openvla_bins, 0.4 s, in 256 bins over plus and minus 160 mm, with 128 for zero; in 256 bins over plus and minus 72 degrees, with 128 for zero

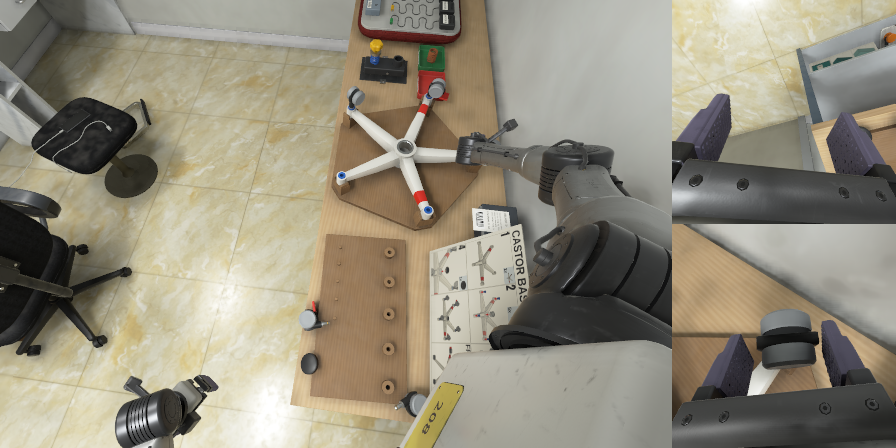R 485 -242 982, 65 -23 73, 61 72 -32, 67. L -317 399 683, 0 41 91, 62 -72 32, 94. Base. Head -52 66. Camera 953, 0 -41 -91

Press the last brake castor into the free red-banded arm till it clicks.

79 157 88 110 131 113 205 128 128 128 128 128 128 255 128 128 128 128 128
